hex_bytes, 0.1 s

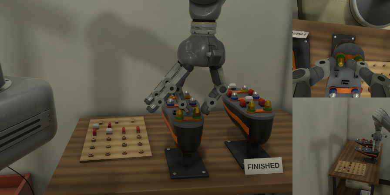R 118 242 690, -6 100 -1, -99 -6 -10, 20, tips 0 -23 176, 30 117 164, 0 20 178, -30 117 164. Base. Camera 427, -1 30 95, 100 3 0

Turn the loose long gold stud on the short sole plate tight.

8028007F380281868EDD9800800800800800800800800800800800800800800800
